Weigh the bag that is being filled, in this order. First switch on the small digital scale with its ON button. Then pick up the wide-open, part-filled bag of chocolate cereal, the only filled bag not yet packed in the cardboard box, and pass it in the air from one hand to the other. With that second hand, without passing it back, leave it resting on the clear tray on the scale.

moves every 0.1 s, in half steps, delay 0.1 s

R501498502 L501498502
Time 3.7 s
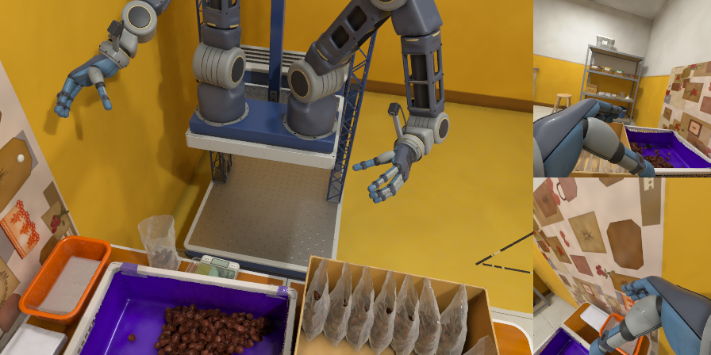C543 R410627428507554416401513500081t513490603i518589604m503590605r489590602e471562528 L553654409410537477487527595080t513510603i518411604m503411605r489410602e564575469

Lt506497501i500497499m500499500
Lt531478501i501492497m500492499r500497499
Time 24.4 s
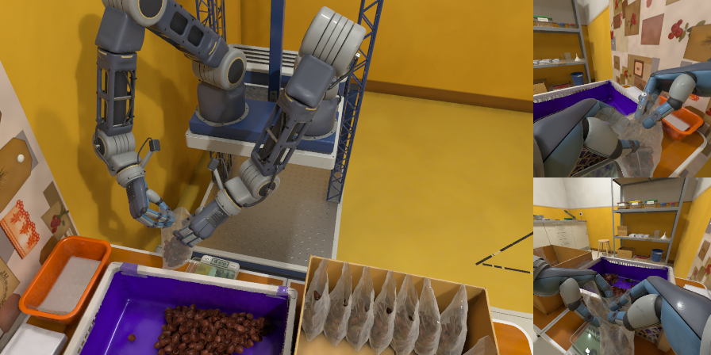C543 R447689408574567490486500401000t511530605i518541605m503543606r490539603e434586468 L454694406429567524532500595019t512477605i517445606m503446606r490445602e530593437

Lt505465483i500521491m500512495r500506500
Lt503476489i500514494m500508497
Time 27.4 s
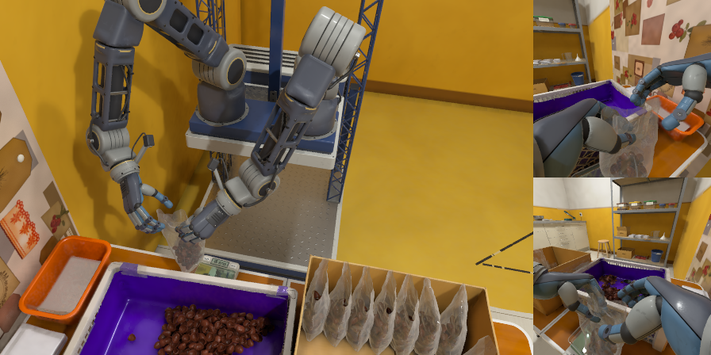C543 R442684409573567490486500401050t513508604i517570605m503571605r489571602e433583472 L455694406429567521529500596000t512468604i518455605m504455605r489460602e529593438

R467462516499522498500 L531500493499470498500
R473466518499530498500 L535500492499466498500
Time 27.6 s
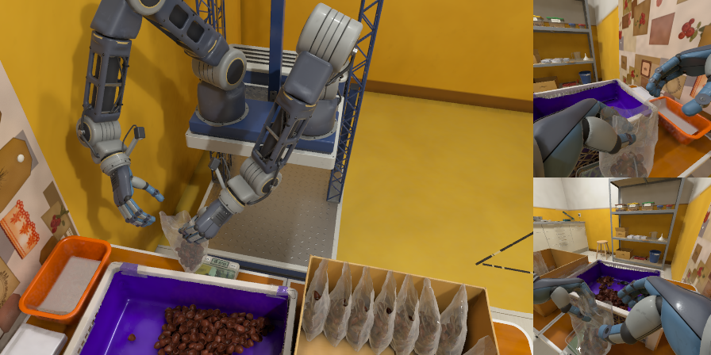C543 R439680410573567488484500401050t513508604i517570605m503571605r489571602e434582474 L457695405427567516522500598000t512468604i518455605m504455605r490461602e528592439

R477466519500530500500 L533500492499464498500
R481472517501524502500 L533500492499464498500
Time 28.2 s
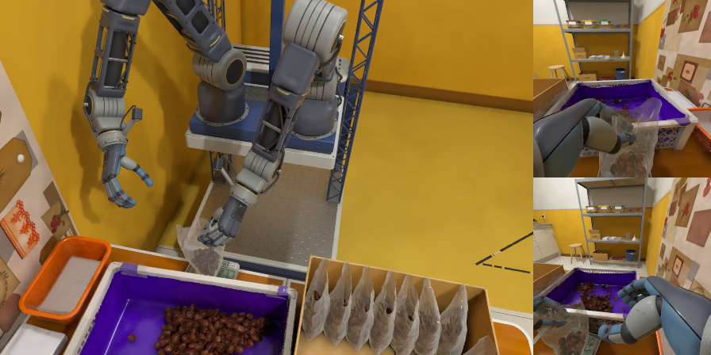C543 R432673414569567470460501408050t513508604i517570605m503571605r489571602e439575483 L468695401427568488484500599000t512468604i518455605m504455605r490461602e522589443

L518500498500480500500
L510500499500490500500
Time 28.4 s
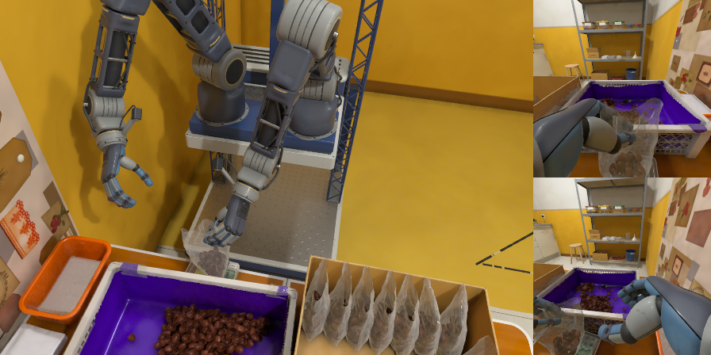C543 R432673414569567471460501408050t513508604i517570605m503571605r489571602e439575483 L471696400430568479471500596000t512468604i518455605m504455605r490461602e519588444

hold
hold
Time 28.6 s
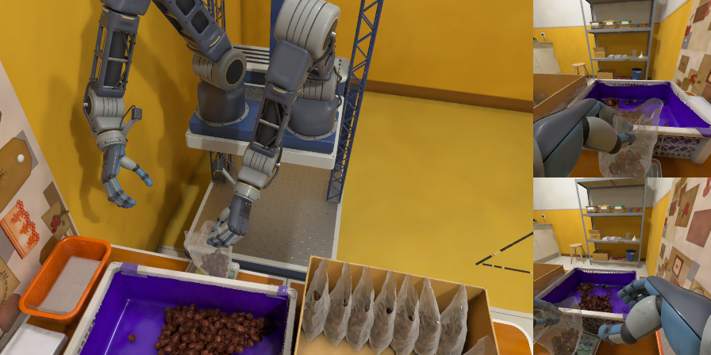C543 R432673414569567471460501408050t513508604i517570605m503571605r489571602e439575483 L472696400430568477469500595000t512468604i518455605m504455605r490461602e519588444

L501498502
hold
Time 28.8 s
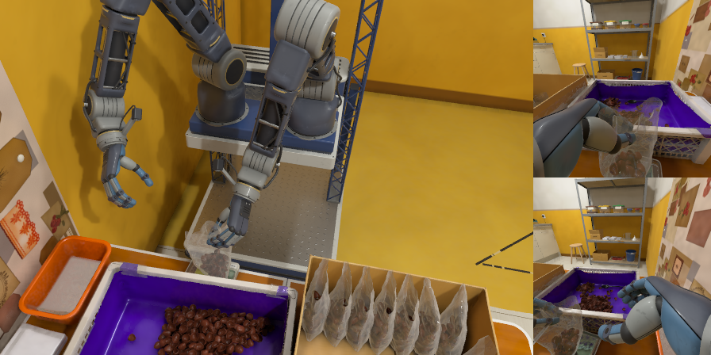C543 R432673414569567471460500408050t513508604i517570605m503571605r489571602e439575483 L472696400430568477469500595000t512468604i518455605m504455605r490461602e519588444

L500498500
L494506496
L488516491
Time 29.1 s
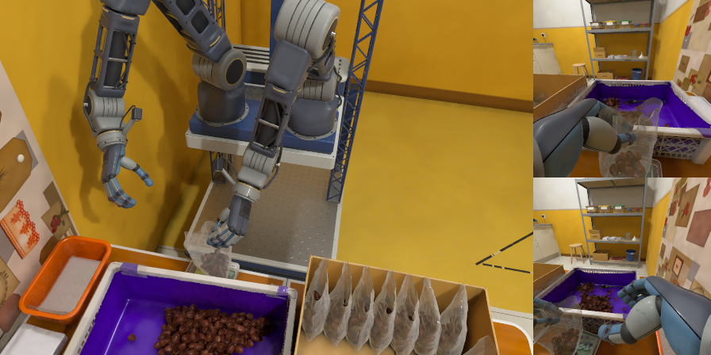C543 R432673414569567471460500408050t513508604i517570605m503571605r489571602e439575483 L472696400430568477469500595000t512468604i518455605m504455605r490461602e519588444

L485528486
L482534485
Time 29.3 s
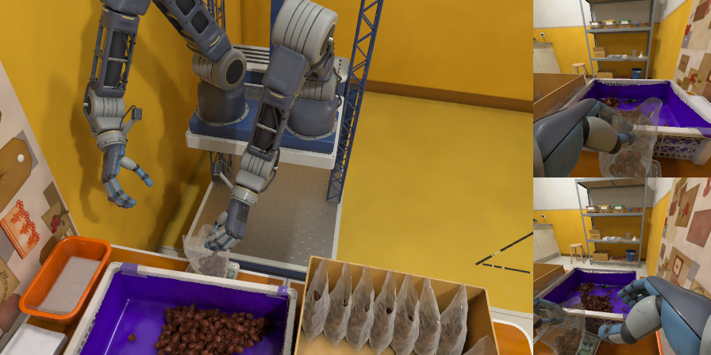C543 R432673414569567471460500408050t513508604i517570605m503571605r489571602e439575483 L470698399430568477469500595000t512468604i518455605m504455605r490461602e518590442

L488534489
L495528498
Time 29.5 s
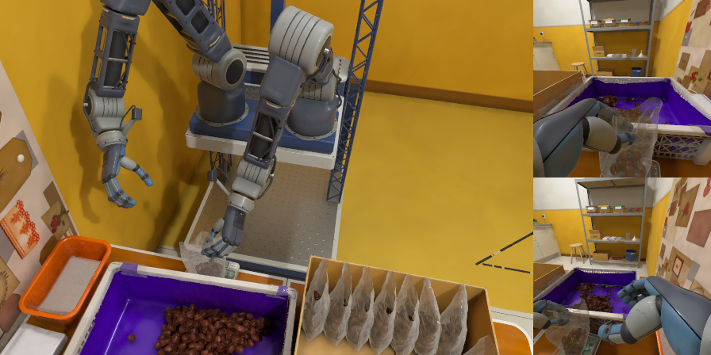C543 R432673414569567471460500408050t513508604i517570605m503571605r489571602e439575483 L468703397430568477469500595000t512468604i518455605m504455605r490461602e515596438

L500522506
L502518512
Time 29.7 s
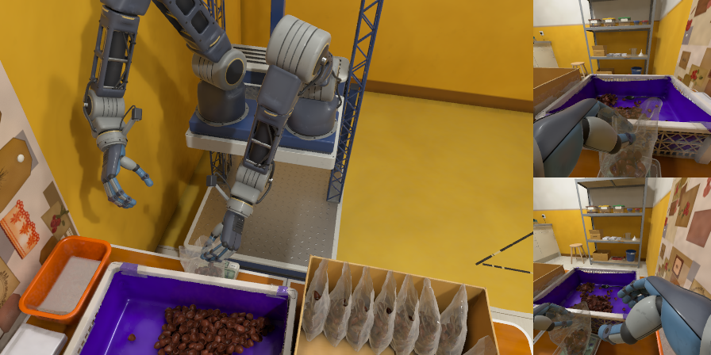C543 R432673414569567471460500408050t513508604i517570605m503571605r489571602e439575483 L468706397430568477469500595000t512468604i518455605m504455605r490461602e515597437

L503512514
L502508512
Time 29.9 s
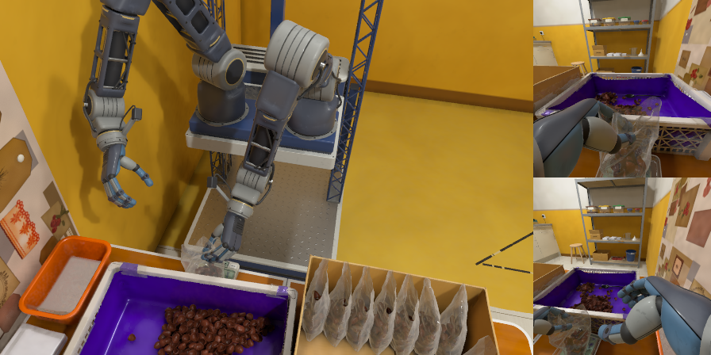C543 R432673414569567471460500408050t513508604i517570605m503571605r489571602e439575483 L468708398430568477469500595000t512468604i518455605m504455605r490461602e514600435

hold
hold
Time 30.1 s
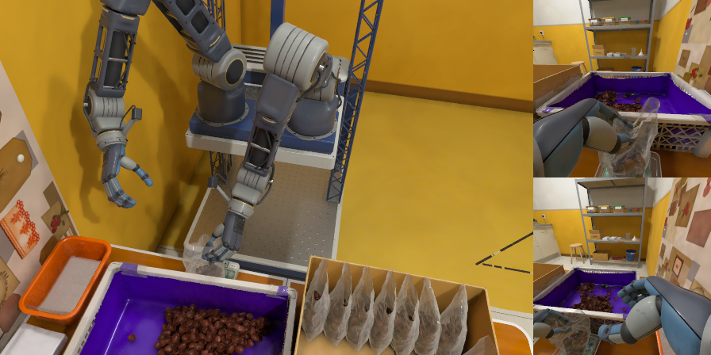C543 R432673414569567471460500408050t513508604i517570605m503571605r489571602e439575483 L469708399430568477469500595000t513468604i518455605m504455605r490461602e514600435

hold
hold
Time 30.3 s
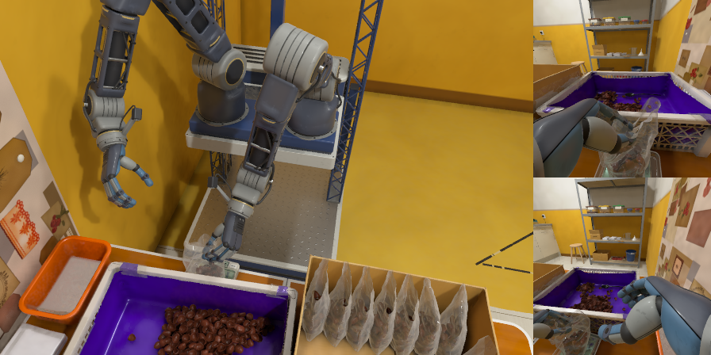C543 R432673414569567471460500408050t513508604i517570605m503571605r489571602e439575483 L469708399430568477469500595000t513468604i518455605m504455605r490461602e514600435

hold
L503498501
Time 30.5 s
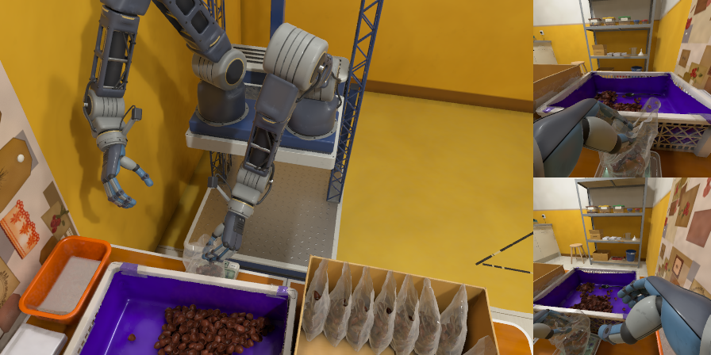C543 R432673414569567471460500408050t513508604i517570605m503571605r489571602e439575483 L469708399430568477469500595000t513468604i518455605m504455605r490461602e514600435

hold
L502498499
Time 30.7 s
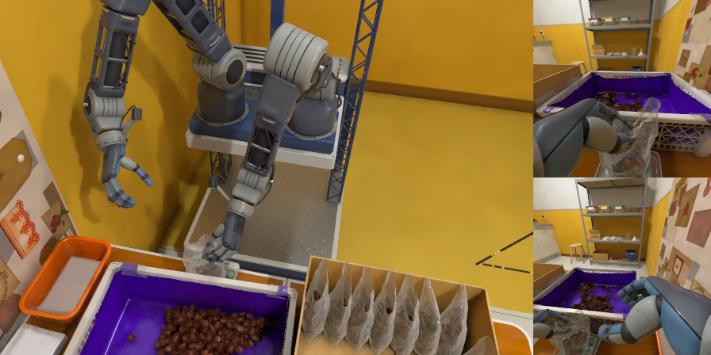C543 R432673414569567471460500408050t513508604i517570605m503571605r489571602e439575483 L469708399430568477469500595000t513468604i518455605m504455605r490461602e514600435

hold
hold
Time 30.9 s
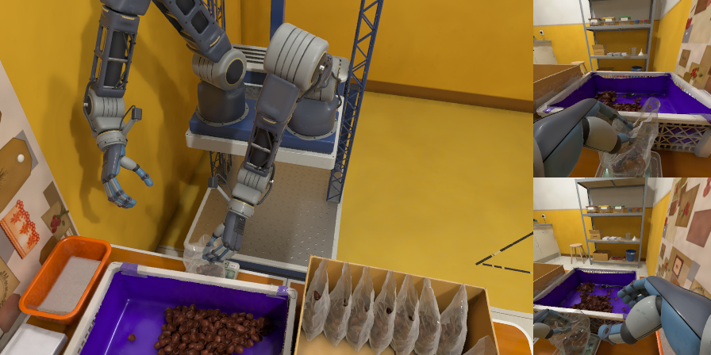C543 R432673414569567471460500408050t513508604i517570605m503571605r489571602e439575483 L469708399430568477469500595000t513468604i518455605m504455605r490461602e514600435

hold
hold
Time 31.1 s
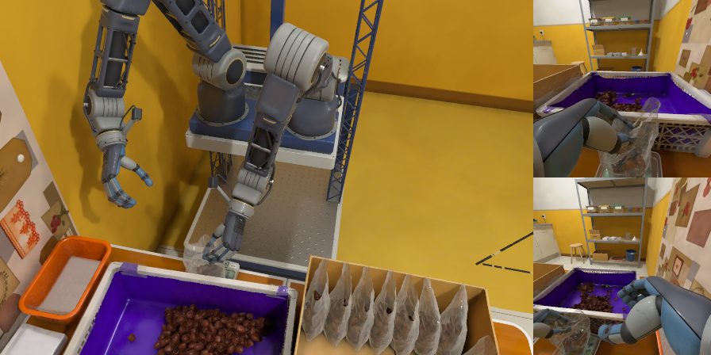C543 R432673414569567471460500408050t513508604i517570605m503571605r489571602e439575483 L469708399430568477469500595000t513468604i518455605m504455605r490461602e514600435

hold
hold
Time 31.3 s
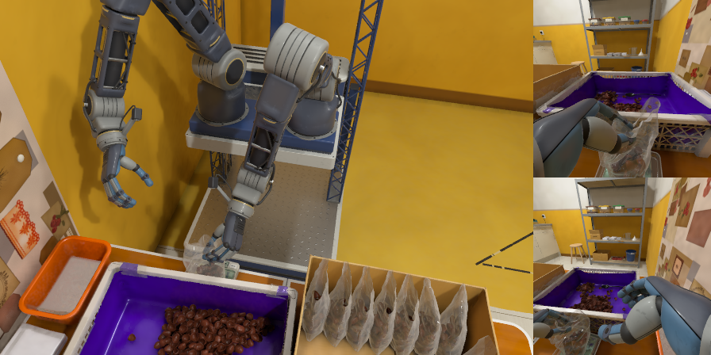C543 R432673414569567471460500408050t513508604i517570605m503571605r489571602e439575483 L469708399430568477469500595000t513468604i518455605m504455605r490461602e514600435

hold
hold
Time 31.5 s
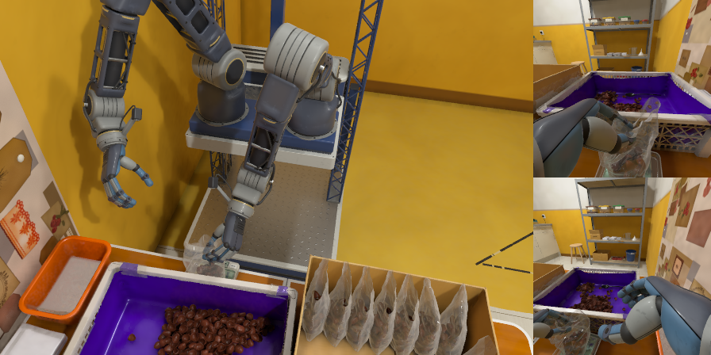C543 R432673414569567471460500408050t513508604i517570605m503571605r489571602e439575483 L469708399430568477469500595000t513468604i518455605m504455605r490461602e514600435

hold
hold
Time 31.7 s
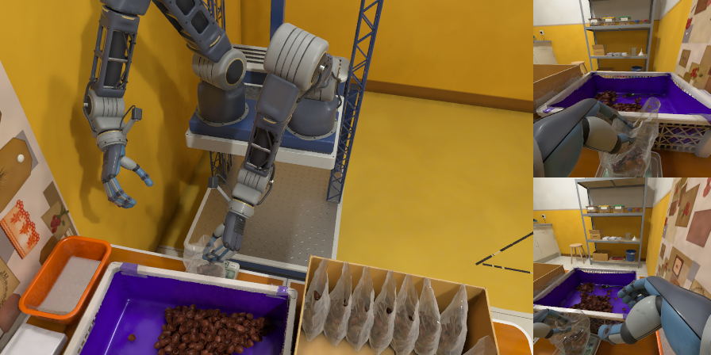C543 R432673414569567471460500408050t513508604i517570605m503571605r489571602e439575483 L469708399430568477469500595000t513468604i518455605m504455605r490461602e514600435

hold
hold
hold
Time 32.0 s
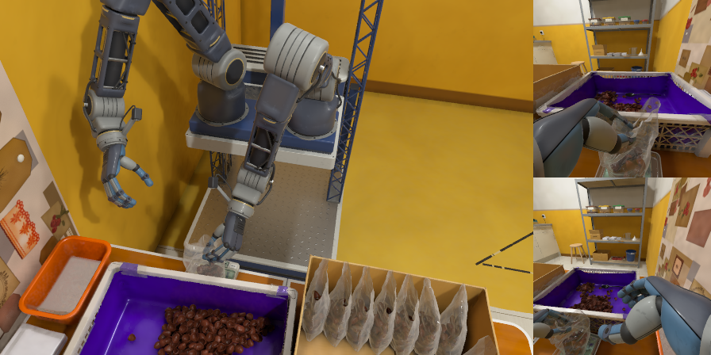C543 R432673414569567471460500408050t513508604i517570605m503571605r489571602e439575483 L469708399430568477469500595000t513468604i518455605m504455605r490461602e514600435

hold
hold
hold
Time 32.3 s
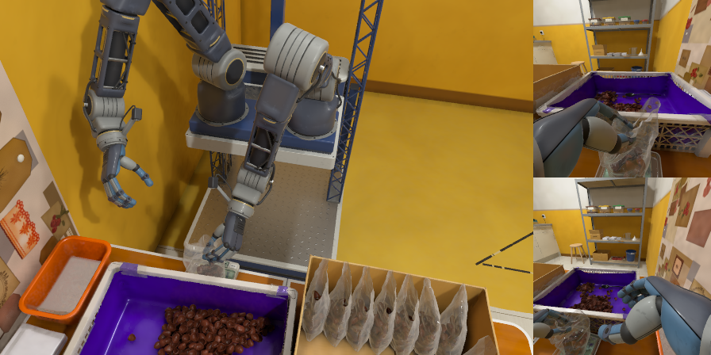C543 R432673414569567471460500408050t513508604i517570605m503571605r489571602e439575483 L469708399430568477469500595000t513468604i518455605m504455605r490461602e514600435

hold
hold
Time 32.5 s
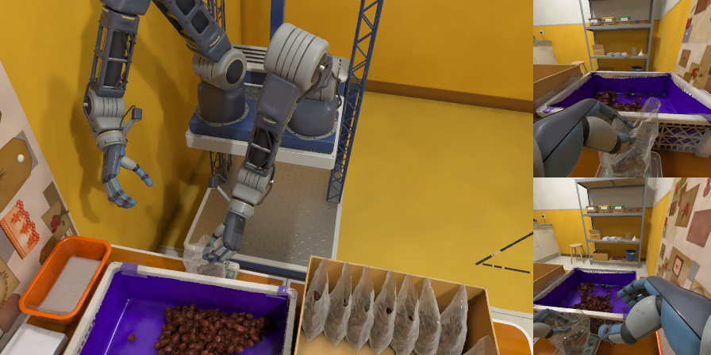C543 R432673414569567471460500408050t513508604i517570605m503571605r489571602e439575483 L469708399430568477469500595000t513468604i518455605m504455605r490461602e514600435

hold
hold
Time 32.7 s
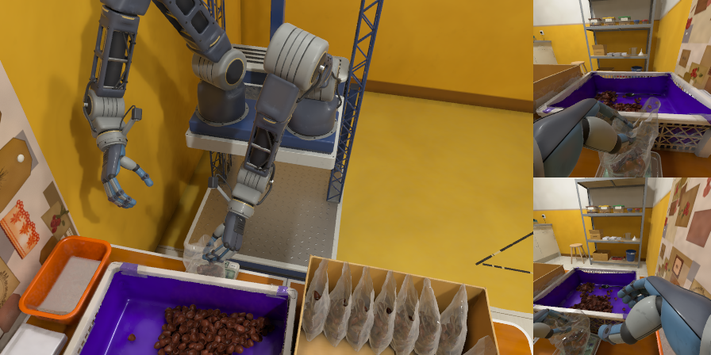C543 R432673414569567471460500408050t513508604i517570605m503571605r489571602e439575483 L469708399430568477469500595000t513468604i518455605m504455605r490461602e514600435

hold
hold
hold
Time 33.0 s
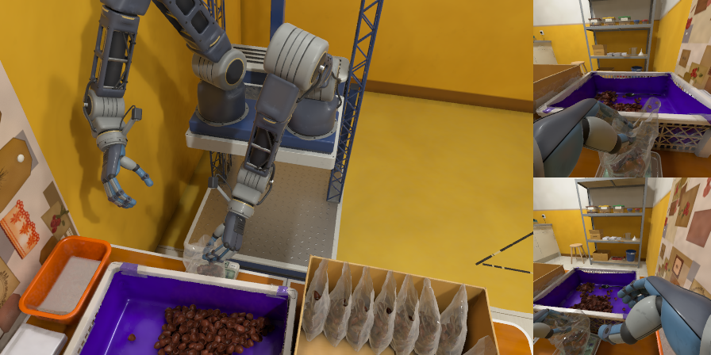C543 R432673414569567471460500408050t513508604i517570605m503571605r489571602e439575483 L469708399430568477469500595000t513468604i518455605m504455605r490461602e514600435

hold
hold
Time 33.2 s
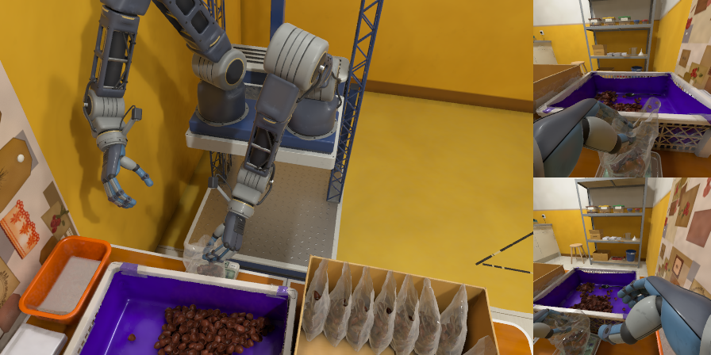C543 R432673414569567471460500408050t513508604i517570605m503571605r489571602e439575483 L469708399430568477469500595000t513468604i518455605m504455605r490461602e514600435

hold
hold
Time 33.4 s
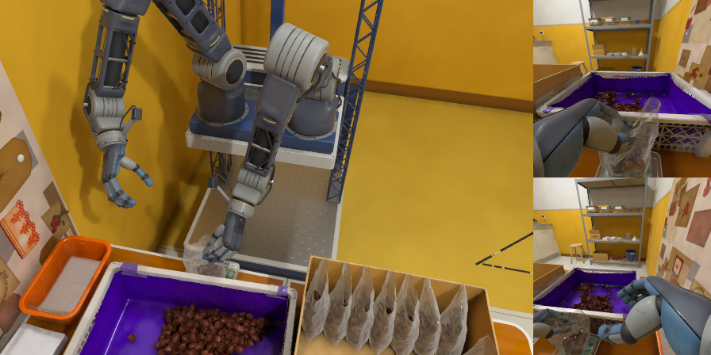C543 R432673414569567471460500408050t513508604i517570605m503571605r489571602e439575483 L469708399430568477469500595000t513468604i518455605m504455605r490461602e514600435

hold
hold
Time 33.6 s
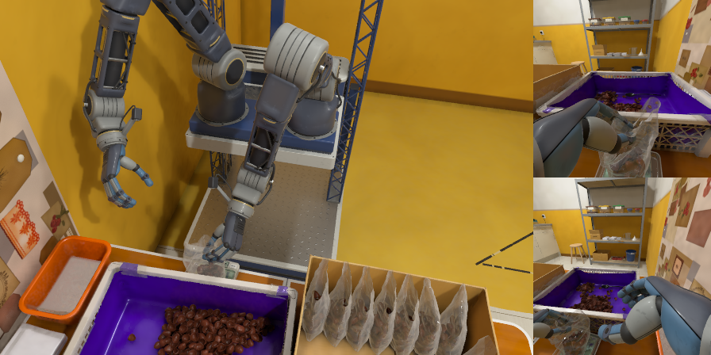C543 R432673414569567471460500408050t513508604i517570605m503571605r489571602e439575483 L469708399430568477469500595000t513468604i518455605m504455605r490461602e514600435

hold
hold
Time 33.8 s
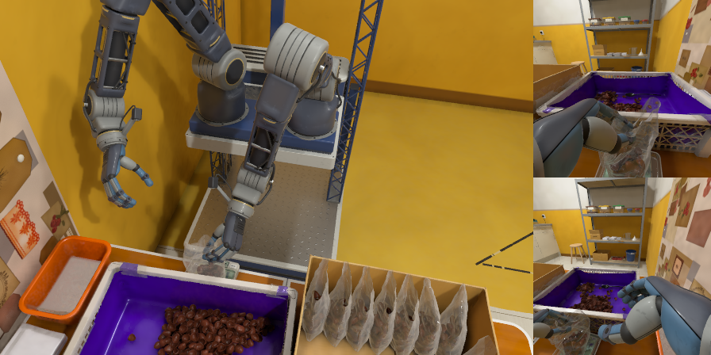C543 R432673414569567471460500408050t513508604i517570605m503571605r489571602e439575483 L469708399430568477469500595000t513468604i518455605m504455605r490461602e514600435

hold
hold
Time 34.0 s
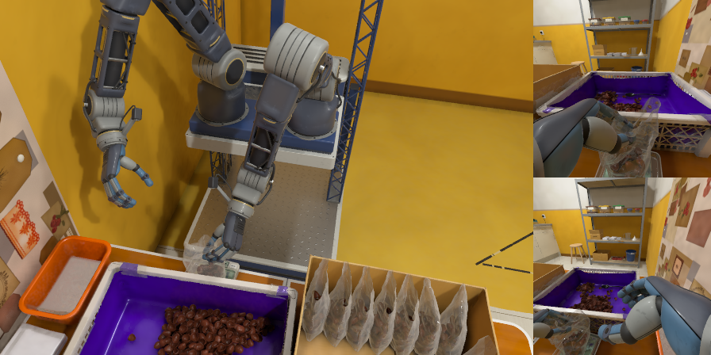C543 R432673414569567471460500408050t513508604i517570605m503571605r489571602e439575483 L469708399430568477469500595000t513468604i518455605m504455605r490461602e514600435

hold
hold
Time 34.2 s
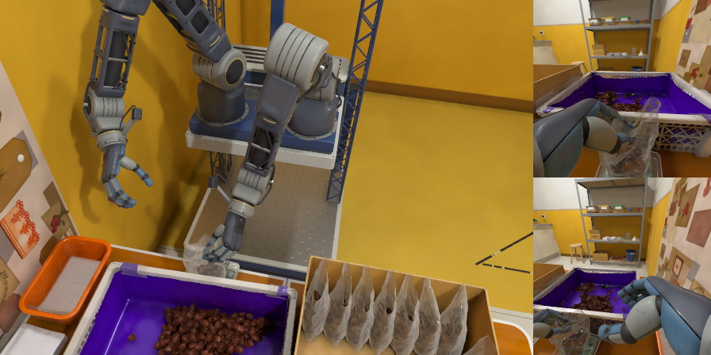C543 R432673414569567471460500408050t513508604i517570605m503571605r489571602e439575483 L469708399430568477469500595000t513468604i518455605m504455605r490461602e514600435

hold
hold
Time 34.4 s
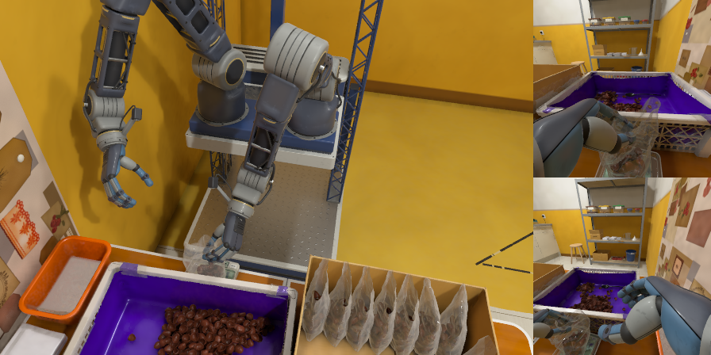C543 R432673414569567471460500408050t513508604i517570605m503571605r489571602e439575483 L469708399430568477469500595000t513468604i518455605m504455605r490461602e514600435

hold
hold
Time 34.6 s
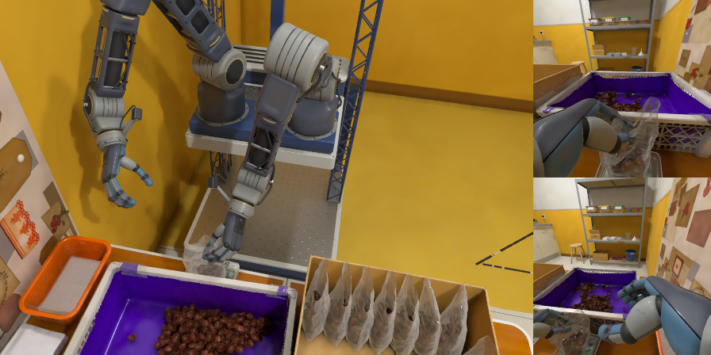C543 R432673414569567471460500408050t513508604i517570605m503571605r489571602e439575483 L469708399430568477469500595000t513468604i518455605m504455605r490461602e514600435

hold
hold
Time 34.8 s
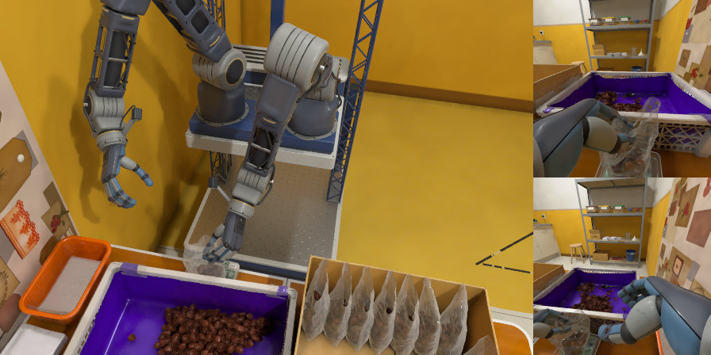C543 R432673414569567471460500408050t513508604i517570605m503571605r489571602e439575483 L469708399430568477469500595000t513468604i518455605m504455605r490461602e514600435

hold
hold
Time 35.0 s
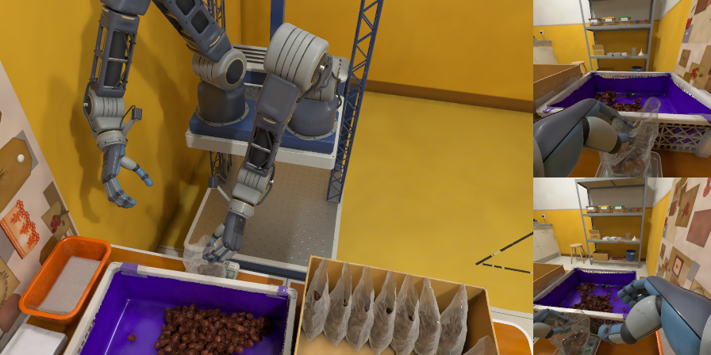C543 R432673414569567471460500408050t513508604i517570605m503571605r489571602e439575483 L469708399430568477469500595000t513468604i518455605m504455605r490461602e514600435

hold
hold
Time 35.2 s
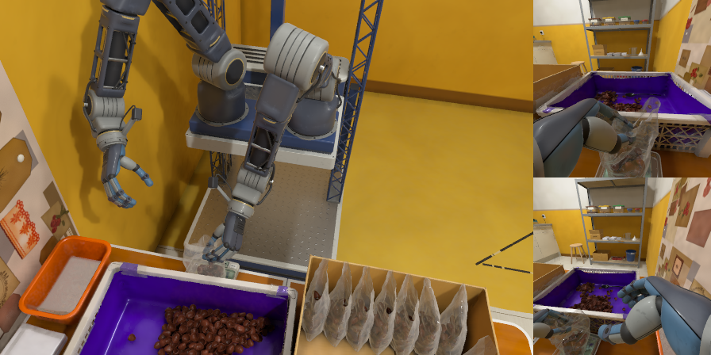C543 R432673414569567471460500408050t513508604i517570605m503571605r489571602e439575483 L469708399430568477469500595000t513468604i518455605m504456605r490461602e514600435

hold
hold
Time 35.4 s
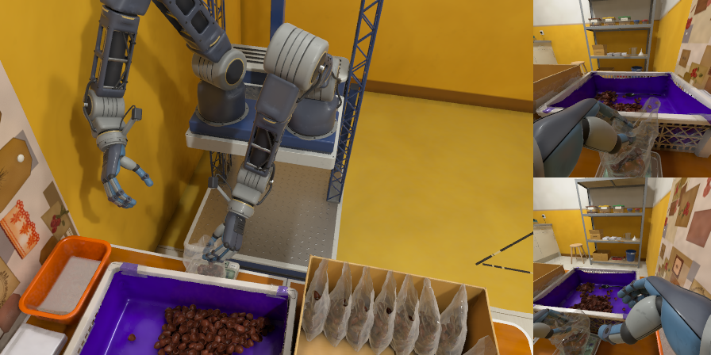C543 R432673414569567471460500408050t513508604i517570605m503571605r489571602e439575483 L469708399430568477469500595000t513468604i518455605m504456605r490461602e514600435

hold
hold
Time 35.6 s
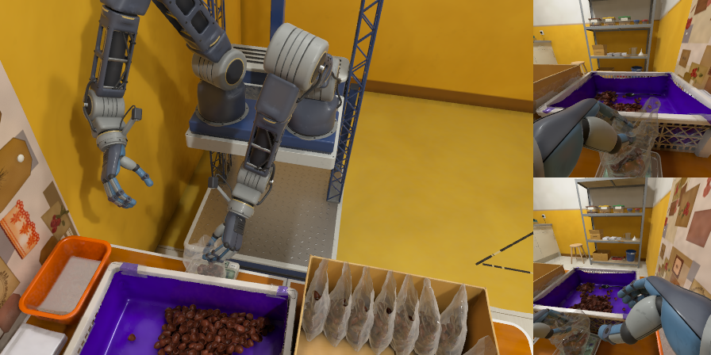C543 R432673414569567471460500408050t513508604i517570605m503571605r489571602e439575483 L469708399430568477469500595000t513468604i518455605m504456605r490461602e514600435

hold
hold
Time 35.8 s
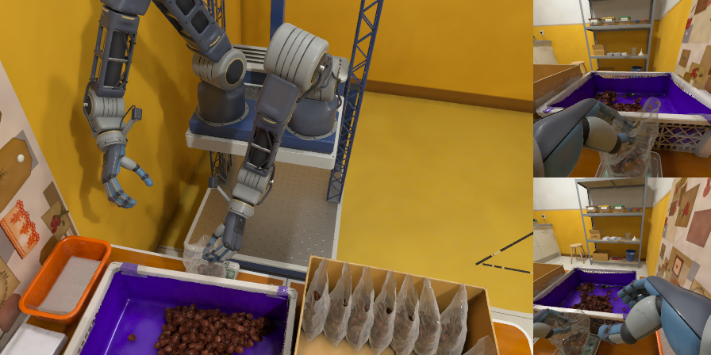C543 R432673414569567471460500408050t513508604i517570605m503571605r489571602e439575483 L469708399430568477469500595000t513468604i518455605m504456605r490461602e514600435

hold
hold
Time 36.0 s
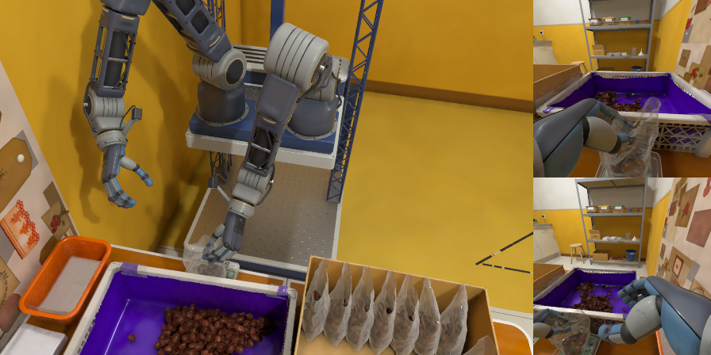C543 R432673414569567471460500408050t513508604i517570605m503571605r489571602e439575483 L469708399430568477469500595000t513468604i518455605m504456605r490461602e514600435

hold
hold
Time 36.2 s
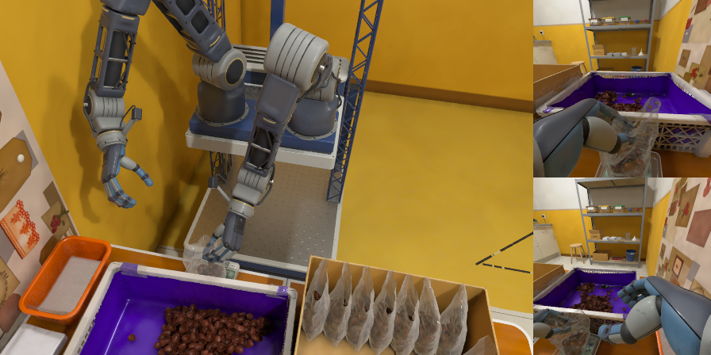C543 R432673414569567471460500408050t513508604i517570605m503571605r489571602e439575483 L469708399430568477469500595000t513468604i518455605m504456605r490461602e514600435

hold
hold
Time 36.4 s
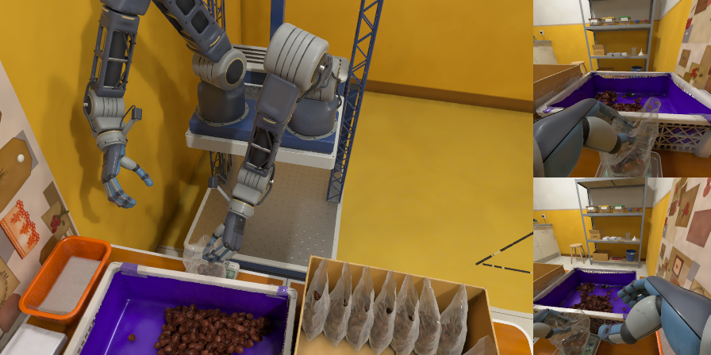C543 R432673414569567471460500408050t513508604i517570605m503571605r489571602e439575483 L469708399430568477469500595000t513468604i518455605m504456605r490461602e514600435

hold
hold
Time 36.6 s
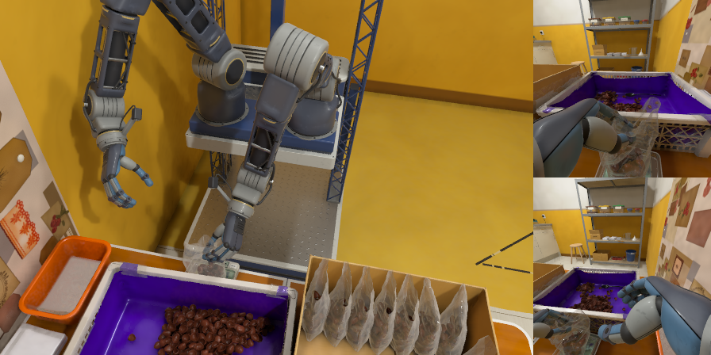C543 R432673414569567471460500408050t513508604i517570605m503571605r489571602e439575483 L469708399430568477469500595000t513468604i518455605m504456605r490461602e514600435

hold
hold
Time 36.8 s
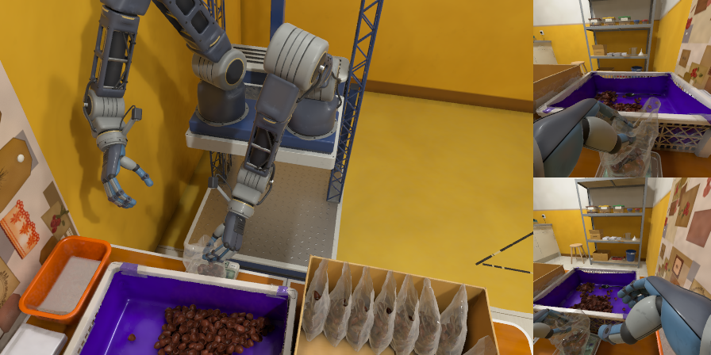C543 R432673414569567471460500408050t513508604i517570605m503571605r489571602e439575483 L469708399430568477469500595000t513468604i518455605m504456605r490461602e514600435

hold
hold
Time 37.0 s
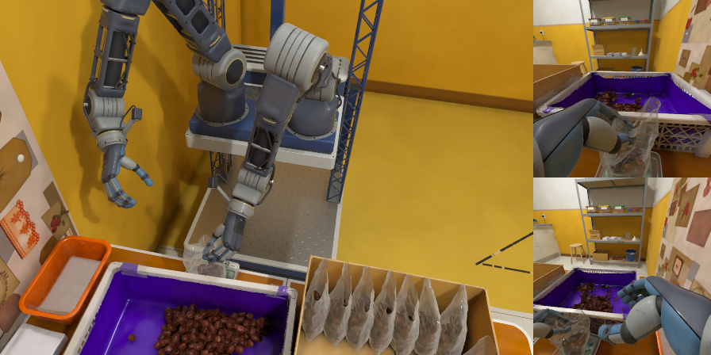C543 R432673414569567471460500408050t513508604i517570605m503571605r489571602e439575483 L469708399430568477469500595000t513468604i518455605m504456605r490461602e514600435

hold
hold
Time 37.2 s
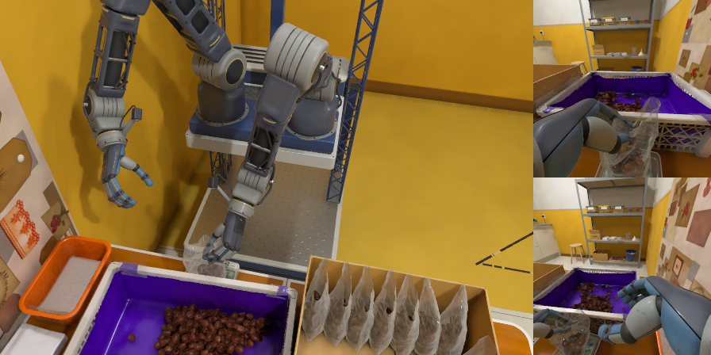C543 R432673414569567471460500408050t513508604i517570605m503571605r489571602e439575483 L469708399430568477469500595000t513468604i518455605m504456605r490461602e514600435

hold
hold
hold
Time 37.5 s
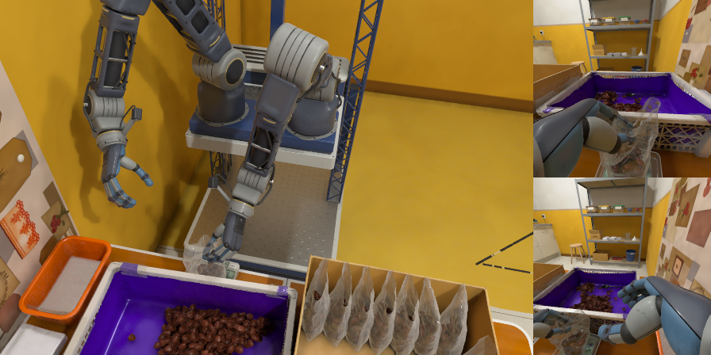C543 R432673414569567471460500408050t513508604i517570605m503571605r489571602e439575483 L469708399430568477469500595000t513468604i518455605m504456605r490461602e514600435

hold
hold
